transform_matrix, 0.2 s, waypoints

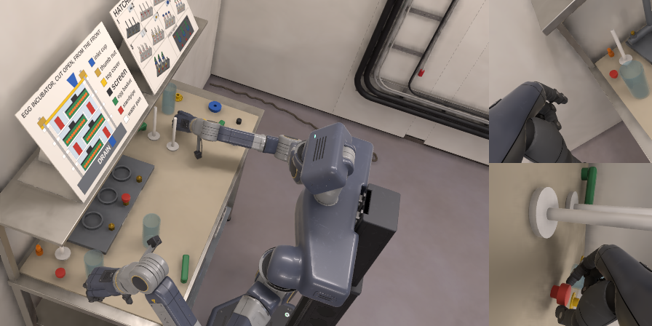R 590 -488 886, 13 -75 -64, 99 17 0, 18, tips 14 23 124, 15 68 126, 6 44 68, -10 40 60, -21 39 54. L 485 378 1122, 0 0 -100, -100 0 0, 72, tips 15 12 123, 15 -106 124, 7 -44 75, -10 -40 66, -21 -39 60. Base. Camera 184 898 2344, 6 -66 -75, -94 -28 17
right matrix: -0.109 0.985 0.133 0.590 0.635 0.172 -0.753 -0.488 -0.765 0.002 -0.644 0.886; gripper: 0.018; thumb: 0.014 0.023 0.124; index: 0.015 0.068 0.126; middle: 0.006 0.044 0.068; ring: -0.010 0.040 0.060; little: -0.021 0.039 0.054
left matrix: 0.001 -1.000 -0.001 0.485 -1.000 -0.001 0.000 0.378 0.000 0.001 -1.000 1.122; gripper: 0.072; thumb: 0.015 0.012 0.123; index: 0.015 -0.106 0.124; middle: 0.007 -0.044 0.075; ring: -0.010 -0.040 0.066; little: -0.021 -0.039 0.060
base: 0.000 0.000 0.000

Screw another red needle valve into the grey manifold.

right matrix: -0.109 0.985 0.134 0.590 0.634 0.172 -0.754 -0.488 -0.765 0.003 -0.644 0.888; gripper: 0.031; thumb: 0.015 0.015 0.124; index: 0.015 0.079 0.126; middle: 0.006 0.044 0.070; ring: -0.010 0.040 0.063; little: -0.020 0.039 0.056
left matrix: 0.001 -1.000 -0.002 0.485 -1.000 -0.001 0.000 0.378 0.000 0.002 -1.000 1.122; index: 0.016 -0.106 0.124; ring: -0.010 -0.041 0.066; little: -0.022 -0.038 0.060
